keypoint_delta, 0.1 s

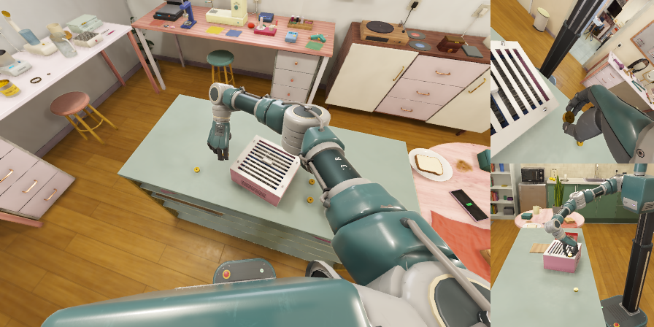R -79 576 403, -1 100 0, -15 -1 -99, 19, tips 16 28 125, 24 63 125, 6 61 125, -10 41 59, -21 41 54. Base. Head -5 58. Camera 739, 0 85 53, 100 0 0

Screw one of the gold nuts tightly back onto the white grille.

R526489495492499487511499516t500508498i500497499m500497499r500500500l500500501 B500500500 E501499
